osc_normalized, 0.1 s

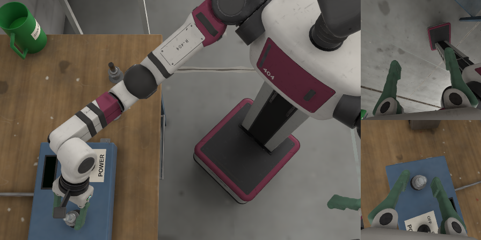R 701 -168 138, 61 21 -76, 32 -95 0, 50. L 271 288 368, 0 0 -100, 0 -100 0, 100. Camera 516 65 1050, -21 -23 -95, -71 70 -1

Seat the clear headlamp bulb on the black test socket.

[-0.066, -0.024, 0.107, 0.000, 0.000, 0.000, -0.40, 0.000, 0.000, 0.000, 0.000, 0.000, 0.000, -1.00]
